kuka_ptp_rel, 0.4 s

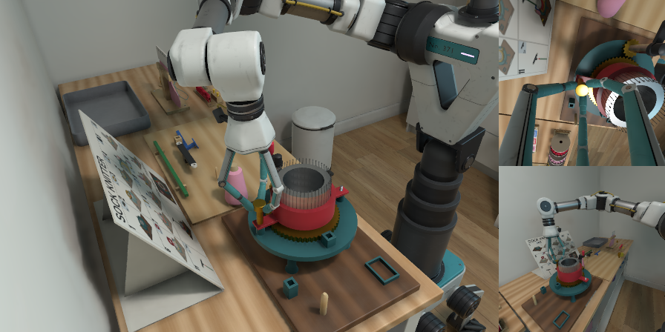R joints 118 23 -110 80 -65 84 73, 575 -19 158, -7 1 -100, -93 35 7, 19, tips 0 -16 198, 15 6 198, -12 10 199. Torso joints 255. Base. Camera 863 452 648, -41 -70 -58, -85 53 -5

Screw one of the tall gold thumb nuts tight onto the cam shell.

PTP_REL {A1 -0.03, A2 -0.09, A3 -0.02, A4 -0.25, A5 0.02, A6 0.05, A7 -0.15}
GRIP(22.8)
SET_thumb({thumb_x -1.0, thumb_y -21.2, thumb_z 6.2})
SET_index({index_x 33.3, index_y 3.7, index_z 11.1})
SET_middle({middle_x -19.3, middle_y 26.5, middle_z 11.2})
